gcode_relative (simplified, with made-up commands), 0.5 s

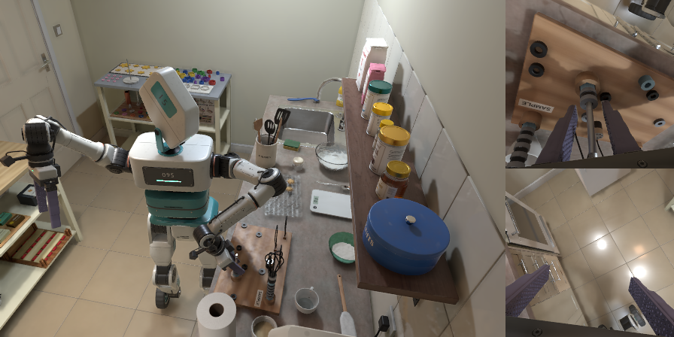R 488 -282 408, 34 1 -94, -67 -70 -25, 128. L 405 304 87, -20 45 -87, -91 -41 0, 40. Base. Camera 1213 343 1193, -79 0 -61, -3 100 4

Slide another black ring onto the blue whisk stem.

T2 G91 G1 X-38.3 Y16.5 Z-34.9 A-22.7 B-9.8 C1.8 S36.2
